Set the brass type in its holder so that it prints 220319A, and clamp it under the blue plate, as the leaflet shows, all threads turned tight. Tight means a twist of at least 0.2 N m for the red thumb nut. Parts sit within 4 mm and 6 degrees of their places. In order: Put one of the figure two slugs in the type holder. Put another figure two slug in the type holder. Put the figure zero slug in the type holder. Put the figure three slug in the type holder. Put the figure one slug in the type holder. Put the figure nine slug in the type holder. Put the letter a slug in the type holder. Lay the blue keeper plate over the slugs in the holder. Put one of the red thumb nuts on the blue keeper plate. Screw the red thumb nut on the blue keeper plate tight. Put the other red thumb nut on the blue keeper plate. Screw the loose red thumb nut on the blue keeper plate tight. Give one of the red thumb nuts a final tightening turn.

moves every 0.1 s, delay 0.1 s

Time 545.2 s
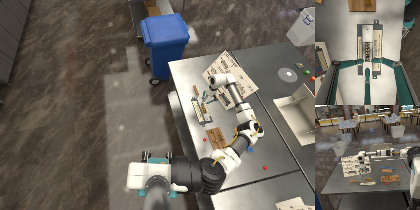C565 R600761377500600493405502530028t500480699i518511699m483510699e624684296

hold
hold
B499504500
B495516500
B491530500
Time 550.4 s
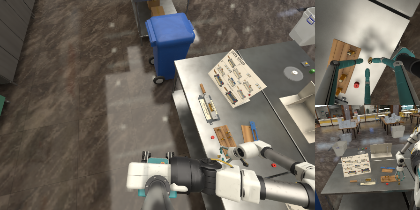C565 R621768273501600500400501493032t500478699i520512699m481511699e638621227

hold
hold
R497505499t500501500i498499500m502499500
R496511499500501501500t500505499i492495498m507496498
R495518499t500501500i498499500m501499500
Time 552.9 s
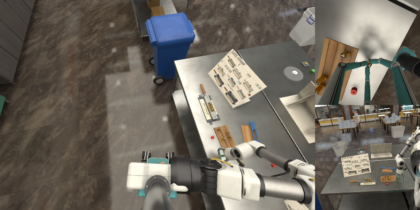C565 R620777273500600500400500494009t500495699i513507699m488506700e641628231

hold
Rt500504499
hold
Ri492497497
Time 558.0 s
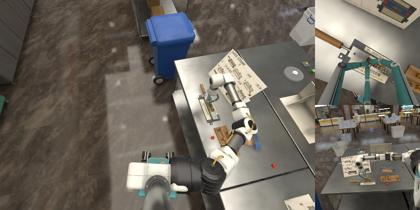C565 R614769384518598494521490403008t500496698i513507699m489506699e619687301

R499501499499500501500i490495497m512497496
R501500499499500506500
R504499500498500512500
R506500500499500514500
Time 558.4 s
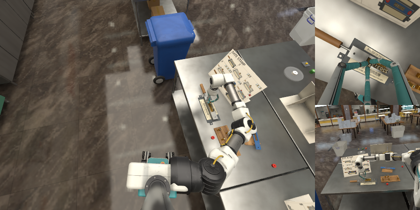C565 R614770384516598493521489403008t500496698i513506699m489506699e619687301

R507502498501500513500
R505504497502500509500
R503505497i489497496m511495496
R500506498
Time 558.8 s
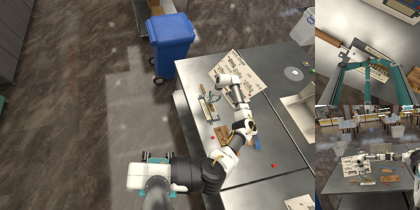C565 R616771384501600493522493403008t500496698i514506699m489507699e619688300

hold
hold
hold
Rt500503499i492498498m508497497
Rt500501500i497499499m503499499
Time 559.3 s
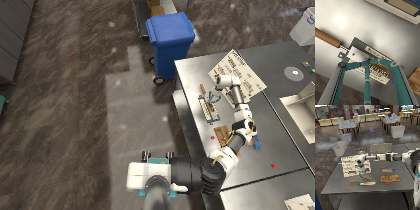C565 R616773384500600493523493403009t500496699i514506699m488506699e620689300

Rt500499500i501500500m499500500
Rt500499500i501501500m499501500
Rt500498500i501501500m498501500
R499499499t500498500i502502500m498502500
Rt500492500i505503500m496503500
Rt500488500i506504500m495504500
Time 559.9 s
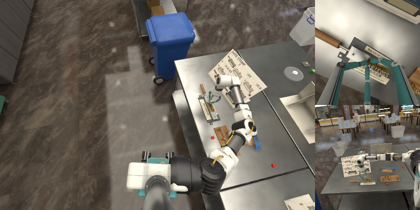C565 R616773384500600493523493403014t500493699i516507699m486507699e620689299

Rt500489500i503503500m497502500
Ri500501500
Rt500498501i498499500
Ri497499500
hold
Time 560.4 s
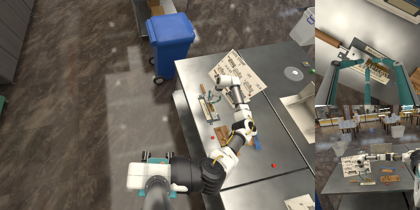C565 R616773384500600493523493403029t500480699i520511699m482510699e620689300

hold
hold
R499487499t500494500i505503500m495503500
R501476497500498499500t500488500i510506500m491505500
R512465487501494494500t500484500i514508500m487508500
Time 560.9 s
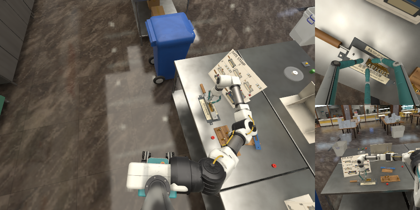C565 R616773384500600493523493403031t500478700i519511699m481511699e620689300

R524462475501489486500t500484500i515508500m485508500
R539471461499484475500t500484500i515509500m485509500
R548483452496480466500t500488500i511506500m489506500
R553494448490477461500
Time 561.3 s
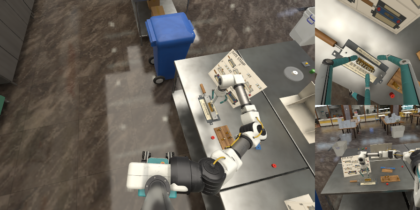C565 R625762377518598495533489406078t500454700i539523699m461523699e626683294

R556499447484475461500
R559501447478475468500
R563500446474476479500
R566499445471477491500
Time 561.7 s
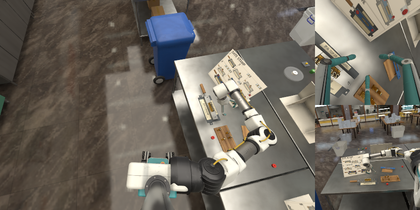C565 R646761360555583490546459421086t500450700i543524699m458524699e633679285

R569498444470477501500
R570498443471477510500
R571497443475477518500
R572497442483477529500
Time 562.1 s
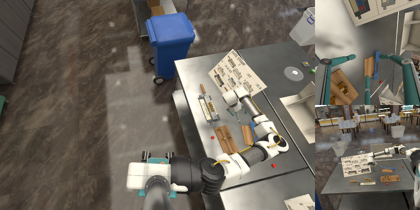C565 R667761342559578479563440452086t500450700i543524699m458524699e638673276

R571495442492477537500
R570494444502477542500
R568494446509478542500
R563501453514480536500
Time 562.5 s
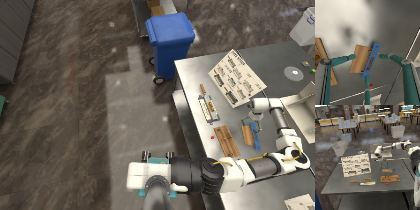C565 R687762324530594481591466476086t500450700i543524699m457524699e644663258

R557513460515483528500
R542521472513487517500
R525522484509491509500
R509517492
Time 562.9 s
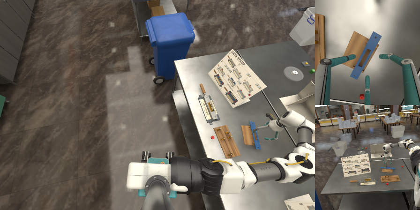C565 R701767314502600497600498491086t500450700i543524699m457524699e644661251

R501509497502497501500
hold
hold
hold
